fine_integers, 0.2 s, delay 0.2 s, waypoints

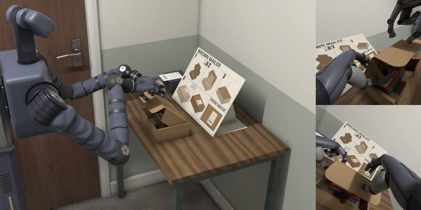R 563 22 191, 49 9 -87, 87 5 50, 36, tips 15 22 125, 23 72 125, 6 72 125, -10 40 66, -21 39 59. L 626 131 117, 22 -65 -73, -69 42 -58, 36, tips 15 -21 125, 23 -73 126, 6 -73 125, -10 -40 66, -21 -40 59. Base. Camera -77 -1608 1140, 33 81 -49, 93 -38 0
56302,2203,19061,18847,20283,5999,3565,1544,2162,12460,2327,7209,12543,608,7245,12548,-961,4026,6598,-2115,3878,5924,62578,13128,11737,12072,-25809,11155,3617,1544,-2138,12454,2346,-7254,12563,649,-7255,12538,-989,-4033,6576,-2135,-3951,5904,0,0,0

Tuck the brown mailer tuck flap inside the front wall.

56160,5112,16270,19303,19288,5270,3533,1535,2153,12459,2326,7174,12540,608,7214,12551,-964,4032,6600,-2093,3871,5926,64043,14249,12179,12079,-25810,11143,6207,1526,-633,12359,2348,-8467,12468,649,-8455,12538,-995,-4037,6520,-2156,-3994,5872,0,0,5
